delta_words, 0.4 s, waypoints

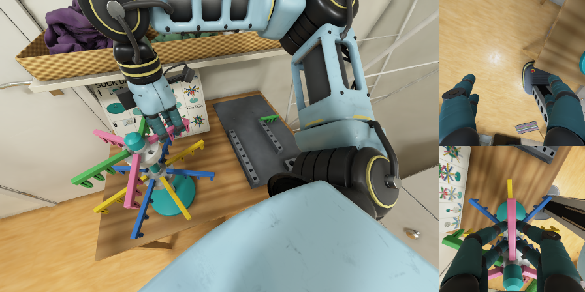R -124 261 232, -1 100 -3, 64 -2 -77, 8, tips 18 -12 131, 19 12 131, -19 12 131, -19 -12 131. L -483 336 -68, 0 100 0, 79 0 62, 112, tips 19 66 131, 19 -66 131, -19 -66 131, -19 66 131. Base. Head -38 54. Camera 573, 0 81 59, 100 0 0

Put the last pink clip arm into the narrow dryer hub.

R up 11 open 20t500490500i500510500m500510500r500489500 L right 1 tipaway 0 B500500500 E502500
